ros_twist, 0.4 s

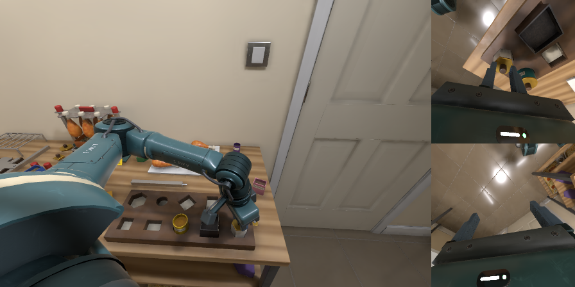R 330 -399 330, 0 0 -100, 0 100 0, 110. L 364 146 78, 15 -8 -99, 49 87 0, 29. Base. Head 34 34. Camera 102 50 523, 68 46 -57, 56 -83 0

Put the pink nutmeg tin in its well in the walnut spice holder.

right_twist: {linear: {x: 0.000, y: 0.000, z: 0.000}, angular: {x: 0.00, y: 0.00, z: 0.00}}
right_gripper: {position: 0.110}
left_twist: {linear: {x: 0.053, y: 0.004, z: 0.091}, angular: {x: 0.05, y: 0.11, z: 0.18}}
left_gripper: {position: 0.029}
cmd_vel: {linear: {x: 0.000, y: 0.000}, angular: {z: 0.000}}
head: {pan: 0.00, tilt: 0.00}
